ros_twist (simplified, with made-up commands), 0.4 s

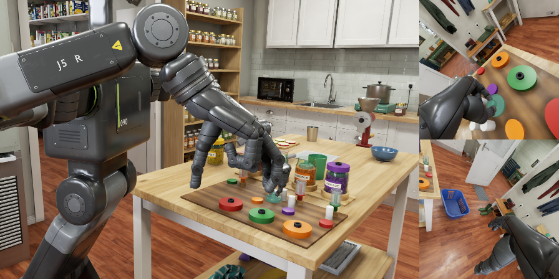R 416 -363 316, 0 0 -100, 97 26 0, 91, tips 15 -6 124, 24 100 125, 6 100 125, -10 41 66, -21 39 60. L 448 294 64, 0 0 -100, -82 57 0, 3, tips 15 -34 124, 16 -61 125, 7 -43 66, -10 -40 58, -21 -40 53. Base. Camera 497 -830 480, -24 95 -21, 97 25 3

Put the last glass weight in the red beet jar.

right_twist: {linear: {x: -0.001, y: -0.001, z: 0.000}, angular: {x: 0.00, y: 0.00, z: 0.00}}
right_gripper: {position: 0.091}
right_thumb: {thumb_x: 0.000, thumb_y: 0.000, thumb_z: 0.000}
right_index: {index_x: 0.000, index_y: 0.000, index_z: 0.000}
right_middle: {middle_x: 0.000, middle_y: 0.000, middle_z: 0.000}
right_ring: {ring_x: 0.000, ring_y: 0.000, ring_z: 0.000}
right_little: {little_x: 0.000, little_y: 0.000, little_z: 0.000}
left_twist: {linear: {x: -0.035, y: 0.115, z: 0.206}, angular: {x: 0.00, y: -0.01, z: 0.47}}
left_gripper: {position: 0.000}
left_thumb: {thumb_x: 0.000, thumb_y: 0.000, thumb_z: 0.000}
left_index: {index_x: 0.000, index_y: 0.000, index_z: 0.000}
left_middle: {middle_x: 0.000, middle_y: -0.001, middle_z: -0.006}
left_ring: {ring_x: 0.000, ring_y: -0.002, ring_z: -0.002}
left_little: {little_x: -0.001, little_y: -0.003, little_z: -0.002}
cmd_vel: {linear: {x: 0.000, y: 0.000}, angular: {z: 0.000}}
